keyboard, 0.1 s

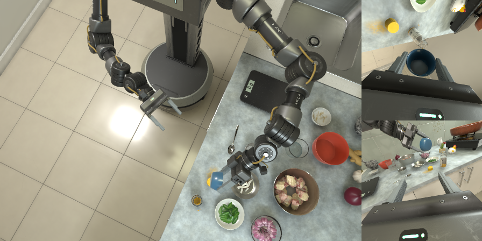R -45 967 249, 69 13 -71, -72 -1 -70, 82. L 141 940 9, -63 59 -51, -11 -71 -69, 70. Camera 1101, 0 97 25, 100 0 0

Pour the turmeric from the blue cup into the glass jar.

L> d10 f1 w9 k2 e1 l4 x6
